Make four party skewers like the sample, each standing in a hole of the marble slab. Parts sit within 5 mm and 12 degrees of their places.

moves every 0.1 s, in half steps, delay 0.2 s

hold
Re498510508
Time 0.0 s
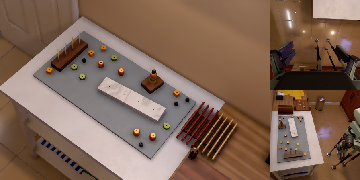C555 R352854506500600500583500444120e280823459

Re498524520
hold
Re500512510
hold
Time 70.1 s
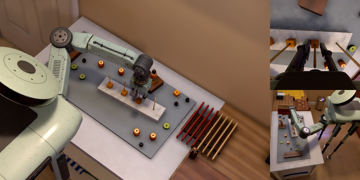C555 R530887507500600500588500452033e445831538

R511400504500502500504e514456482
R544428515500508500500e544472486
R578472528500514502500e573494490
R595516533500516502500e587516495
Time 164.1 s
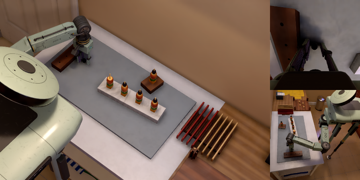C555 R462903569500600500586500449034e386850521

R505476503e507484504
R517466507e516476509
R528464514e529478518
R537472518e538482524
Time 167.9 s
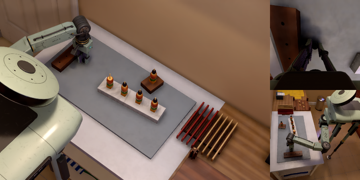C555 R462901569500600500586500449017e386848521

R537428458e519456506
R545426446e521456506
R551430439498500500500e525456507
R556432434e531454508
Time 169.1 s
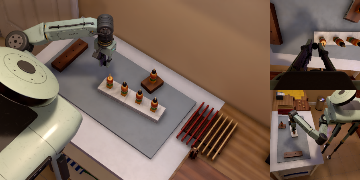C555 R492864534500600500586500449017e406823526

hold
R502500498
hold
R500500500
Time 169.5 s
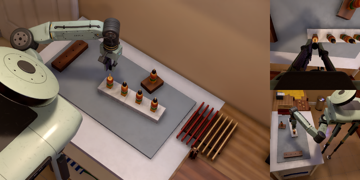C555 R496864529500600500586500449017e408822526

hold
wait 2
R497516493
R494532489
R495536493
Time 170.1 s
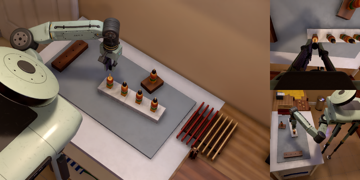C555 R496865529500600500586500449018e408822527

R498534498
R500542500e495512503
R500548500
R498538500
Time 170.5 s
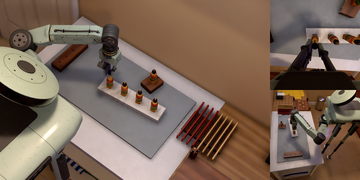C555 R496873528500600500586500449018e406826527

R500518500500500500511
hold
hold
R500500500
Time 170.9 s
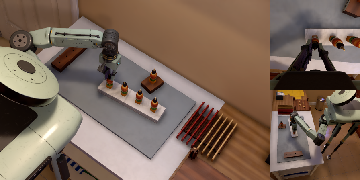C555 R496878528500600500586500449022e406828528

hold
hold
R500488500
R498474498500500500531
R495456493
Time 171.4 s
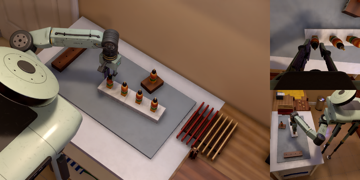C555 R496878528500600500586500449029e406827528

R490444488
R482434478e488468479
R478436469
R476446469
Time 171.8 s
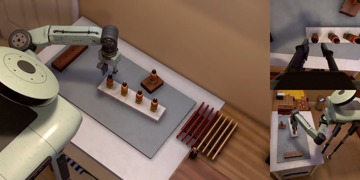C555 R494868526500600500586500449047e405823525

R477462471
R482478478
R489490484
R494498491
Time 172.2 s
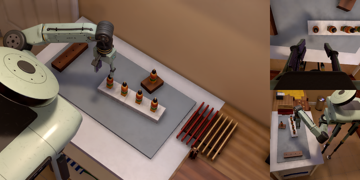C555 R489858519500600500586500449060e401819522

hold
R500500500
hold
hold
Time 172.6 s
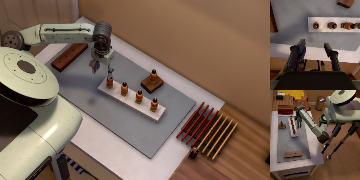C555 R488857518500600500586500449060e401819521

hold
hold
hold
hold
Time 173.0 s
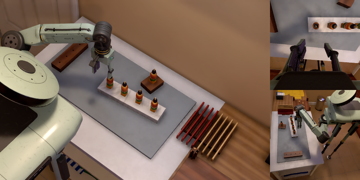C555 R488857518500600500586500449060e401819521

hold
hold
hold
hold
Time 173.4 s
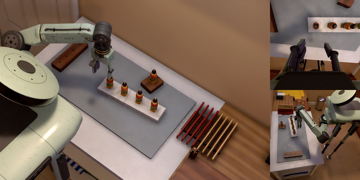C555 R488857518500600500586500449060e401819521

done
